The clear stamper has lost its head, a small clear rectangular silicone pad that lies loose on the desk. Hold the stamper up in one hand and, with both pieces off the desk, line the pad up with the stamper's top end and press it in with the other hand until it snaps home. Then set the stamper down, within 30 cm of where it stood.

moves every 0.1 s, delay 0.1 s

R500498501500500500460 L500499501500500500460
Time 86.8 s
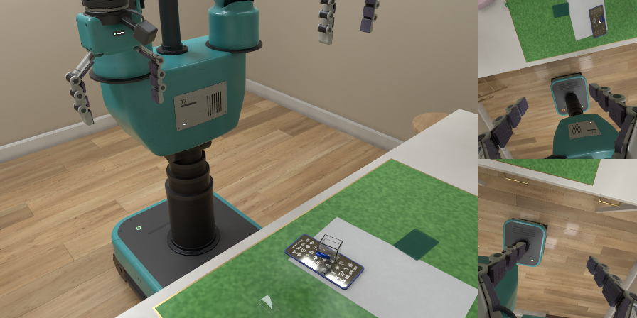C532 R449572407500600500424500435116e427454491 L549552447500600500424500435116e502456537

R505500497499500499460 L497501495498499498460
R513502490498500498460 L494505486496498496460
R523506480496500497460 L488511473493497492460
R533510470495500496460 L482519461490496489460
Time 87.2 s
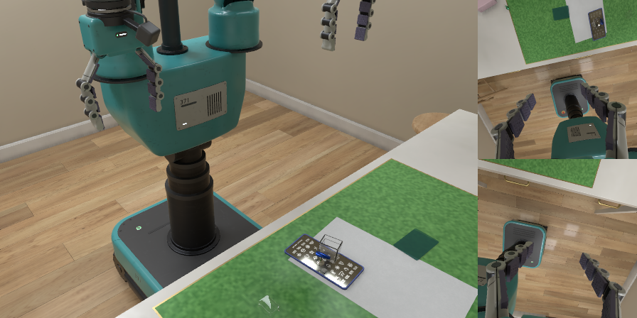C532 R451573405501600499424500435083e427454490 L548553445503600498425500434080e502456536

R541514463494500495467 L477526453488495486467
R546517459493501494500 L473531449487494485500
R548519458492501493500 L471535448486494485500
R549521458492500493500 L471538449486494485500
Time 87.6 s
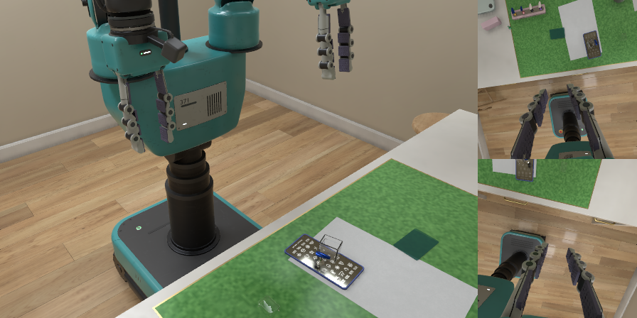C532 R464578393506600493424500435040e431456479 L541562430518597487429503430042e501457531

R549523458492500493500 L471541450486494485500
R549526458493500493500 L472543450486494485500
R548528458493500493500 L474545450486494485500
R547530459492500493500 L476546451486494486500
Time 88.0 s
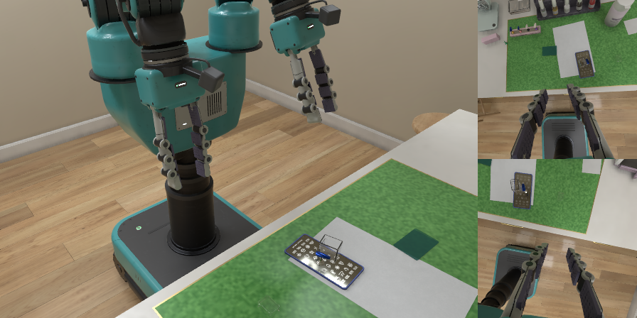C532 R480586379513598485424500435040e439461464 L533576413536590474435504424042e499462517

R545533460492501494500 L479548452486494486500
R544536462492501494500 L482549453486494485500
R539536466493501494500 L488545459488495487500
R529528476495500495500 L493530473492497491500
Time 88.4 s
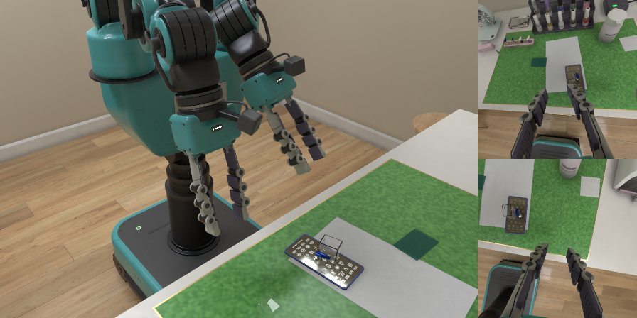C532 R494597366519595477423500436040e447469450 L526592397552578465441503419042e494474497

R516515487 L497515487
hold
L499499501499500500500
hold
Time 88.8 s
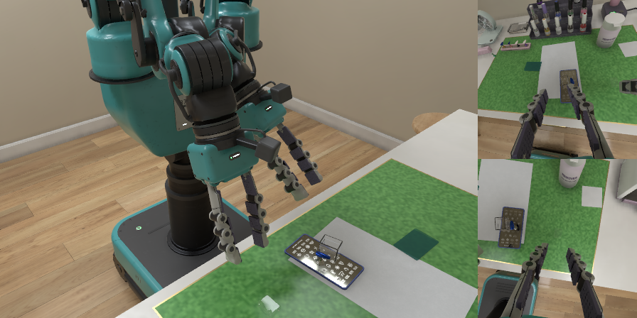C532 R500603361522594474423500436040e452476443 L525598392557573462443502418042e491483488

hold
hold
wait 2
R500497502 L500497502
R500496502 L501496503
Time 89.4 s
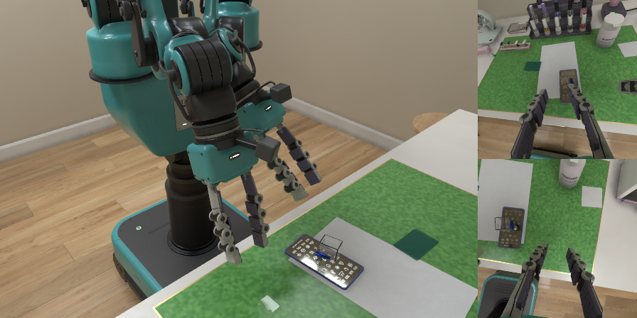C532 R500603361522594474423500436040e452476443 L525598392557573462443502418042e491483488

hold
hold
hold
hold
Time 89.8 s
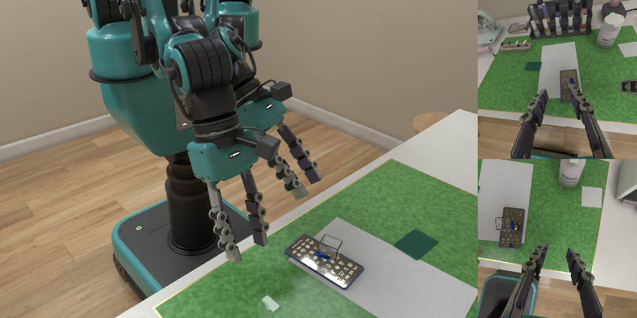C532 R500602361522594474423500436040e452475443 L525597392557573462443502418042e491482488

R495503492499499500500 L500502498499499499500
R490508483 L500507494498499498500
R489516475498498499500 L501514488497498496500
R492521473498498498500 L503520483496497495500
R497522476497497498500 L506523481495497495500
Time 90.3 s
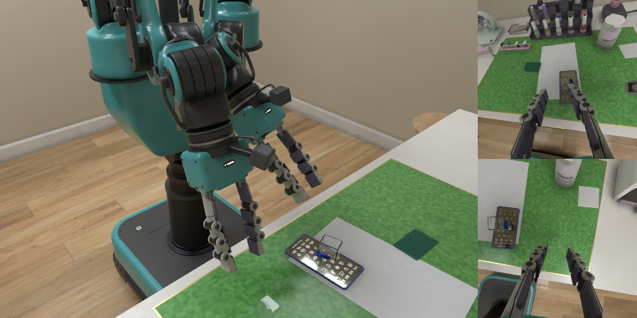C532 R497605357523594473424500435040e452478440 L525599391558571461443501418042e491485486

R499519481497497498500 L508523482495497495500
R501514487 L508519486496498496500
R501510492 L508514491497498497500
R501505496499499500500 L505508495
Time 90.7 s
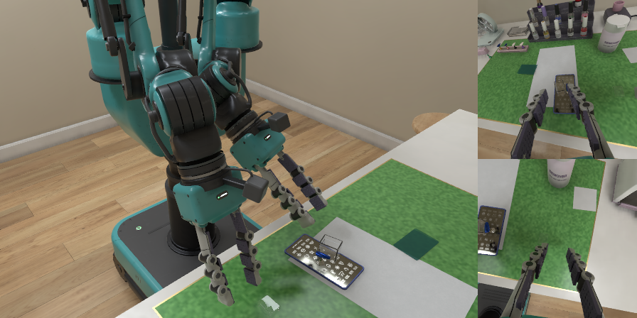C532 R497612350526592471426500433040e452484433 L527607384564566460446500416042e490494478

hold
hold
R500498501
hold
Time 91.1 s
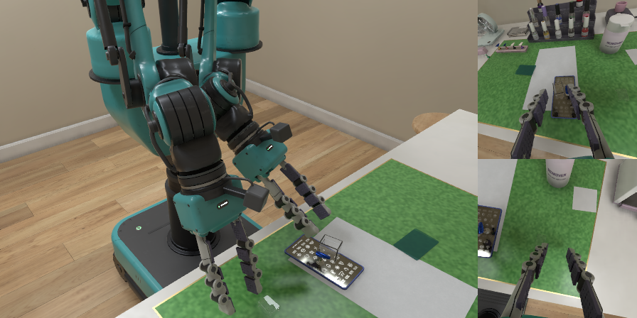C532 R497614348526592471427500432040e453486432 L528609383565564459447500415042e490498476

hold
L504502499
L507506497
L510510495
L512512494500501499500
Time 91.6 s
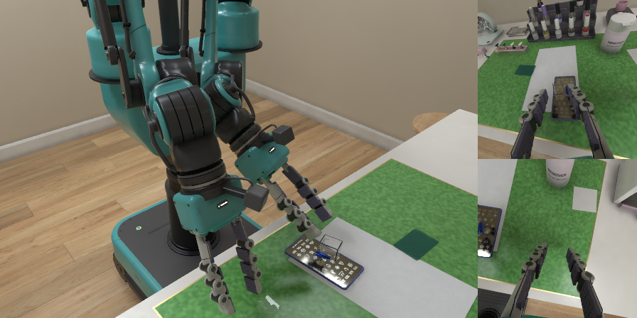C532 R497614348526592471427499432040e453486432 L530611382565564460447500415042e490498476

L511512494
L510510495
L508507497
L506504498
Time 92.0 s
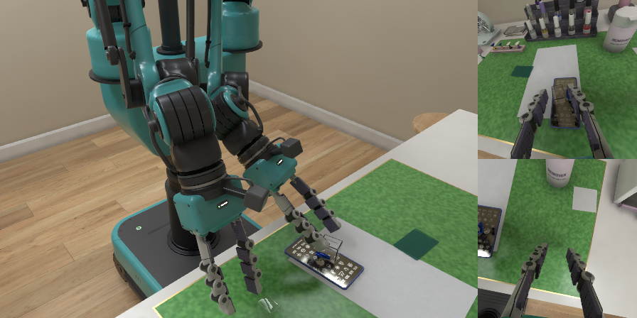C532 R497614348526592471427499432040e453486432 L533615380565564459447500415042e492503473

L503502500
hold
L500499501
hold
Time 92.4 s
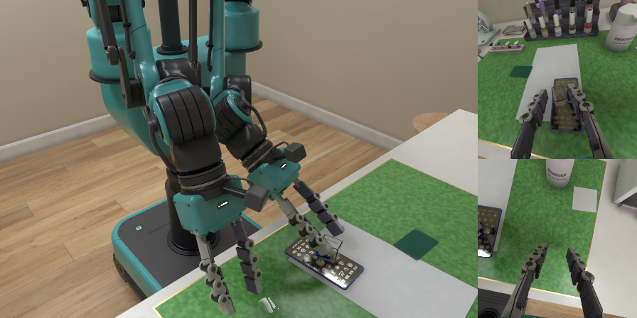C532 R497614348526592471427499432040e453486432 L534616379565564459447500416042e493504473

hold
L500498501500500500478
hold
hold
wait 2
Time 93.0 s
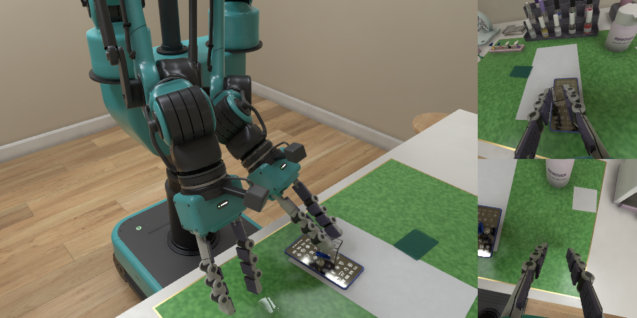C532 R497614348526592471427499432040e453486432 L534616379565564459447501416024e493504473

L500498501500500500494
L500497502
L499496503
L497494505500502501500
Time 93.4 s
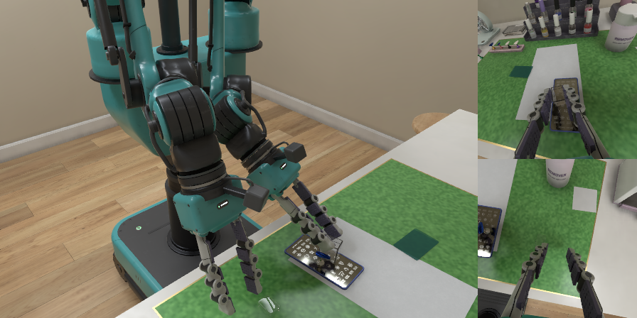C532 R497614348526592471427499432040e453486432 L534616379565564459447501416024e493504473

L495494507500505500500
R501498502 L494494510500510500500
R504498505 L493496512500515500500
R509498508 L493497513500518501500
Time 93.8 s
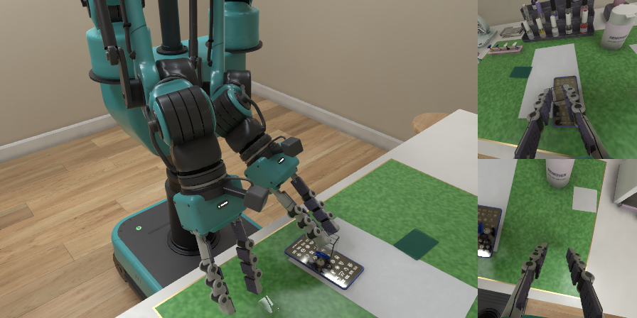C532 R497614348526592471427499432040e453486432 L533615381562564455441501419024e493502474

R513498511 L493499513500519501500
R515498513500500499500 L494499513499519500500
R516498514 L495501512499518500500
R515498513 L496501510500516500500
